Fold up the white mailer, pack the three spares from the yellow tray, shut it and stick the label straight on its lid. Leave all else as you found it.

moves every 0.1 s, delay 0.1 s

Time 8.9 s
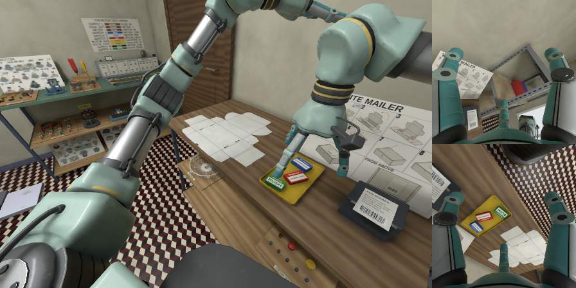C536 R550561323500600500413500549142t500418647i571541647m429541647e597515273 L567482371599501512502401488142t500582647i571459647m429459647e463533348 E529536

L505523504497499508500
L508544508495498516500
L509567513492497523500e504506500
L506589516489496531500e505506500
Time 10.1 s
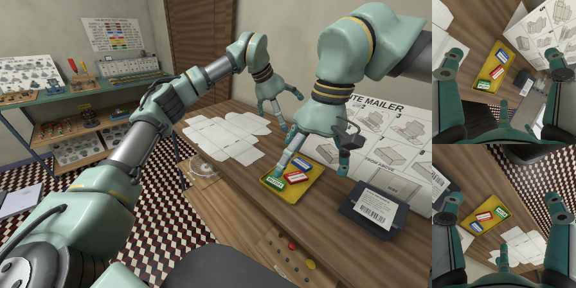C536 R550561323500600500413500549142t500418647i571541647m429541647e597515273 L551566382547588505582454535142t500582647i571459647m429459647e463539349 E529536

L454548493486489527500e505506500
L465532493489491521500
L477519494493494514500
hold
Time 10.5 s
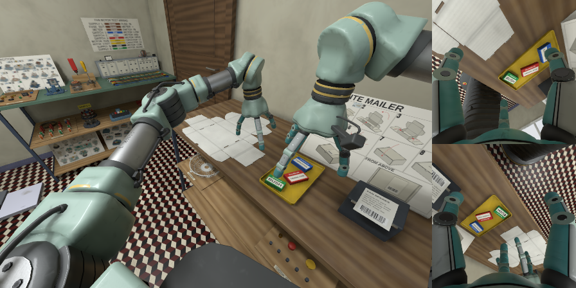C536 R550561323500600500413500549142t500418647i571541647m429541647e597515273 L535582380519598493586487550142t500582647i571459647m429459647e464540350 E529536

L496503497
hold
L500499498
hold
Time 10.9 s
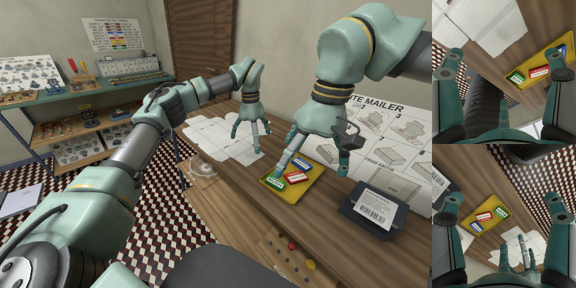C536 R550561323500600500413500549142t500418647i571541647m429541647e597515273 L533584379515598491585491552142t500582647i571459647m429459647e464540350 E529536

hold
R502501499500492500500t500508500i493496500m507496500 Lt500492500i493504500m507504500
R504504500500484500500t500512500i490494500m510494500 Lt500488500i490506500m510506500
R506506501500478500500t500511500i490495500m510495500 Lt500489500i490506500m510506500
R507507502500477500500t500508499i491495499m509495499 Lt500492500i491505500m509505500
R507507502500476500500t500506500i491495500m509495500 Lt500494500i490505500m510505500
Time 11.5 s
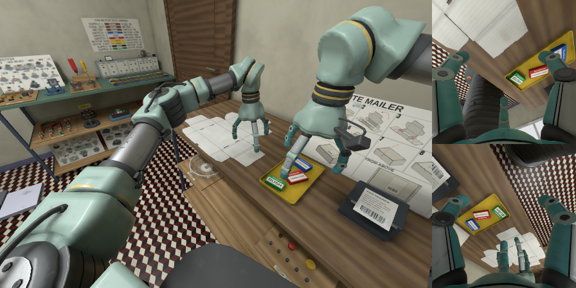C536 R551563324500600500406500533123t500430647i560535647m440535647e598516273 L533584379515598491585491552123t500570647i560465647m440465647e464540350 E529536

R507507502500476500500t500505500i491494500m509494500 Lt500495500i490505500m510505500
R506508501500476500500t500506500i490494500m510494500 Lt500495500i491506500m509506500
R507508501501476500500t500507500i490494500m510494500 Lt500493500i491506500m509506500
R507508501501476500500t500508500i490494500m510494500 Lt500492500i490506500m510506500
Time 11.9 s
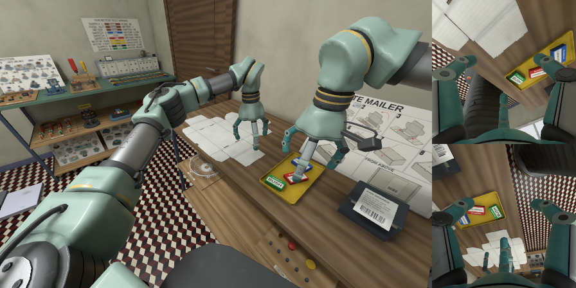C536 R553565325500600499400500510103t500437647i550529647m450529647e599516273 L533584379515598491585491551104t500563647i550471647m450471647e464540350 E529536

R507507501500476500500t500508500i490494498m510494498 Lt500492500i490506499m510506499
R507507502500476500500t500508500i493496498m507496498 Lt500492500i490506495m510506495
R506507502500476500500t500508500 Lt500492499i490506490m510506490
R506508502500476500500t500508500i497499498m503499498 Lt500492499i489506487m511506487
